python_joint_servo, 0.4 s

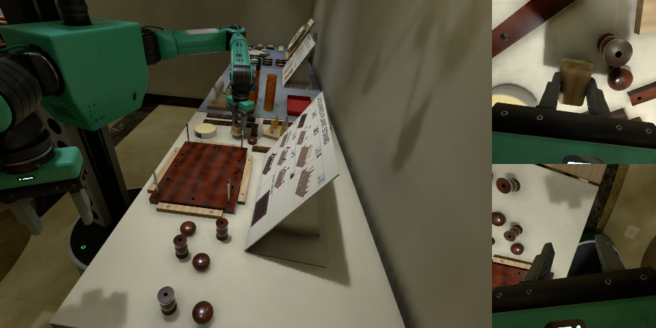R joints 100 79 -85 110 -83 104 -100, 483 -463 191, 0 0 -100, -74 -67 0, 60. L joints 95 54 -103 119 89 -80 132, 499 235 41, 0 -1 -100, 92 -38 0, 35. Torso joints 531. Base. Camera 844 -610 514, -28 76 -58, 93 37 5
right.servo_j([1.751, 1.374, -1.478, 1.923, -1.444, 1.807, -1.737])
right.gripper.move(0.060)
left.servo_j([1.662, 0.934, -1.793, 2.070, 1.551, -1.405, 2.310])
left.gripper.move(0.035)
torso.move(0.531)
base.move(0.000, 0.000, 0.000)

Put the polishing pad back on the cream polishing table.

right.servo_j([1.699, 1.268, -1.494, 1.889, -1.471, 1.744, -1.672])
right.gripper.move(0.052)
left.servo_j([1.640, 0.941, -1.808, 2.079, 1.517, -1.395, 2.325])
left.gripper.move(0.025)
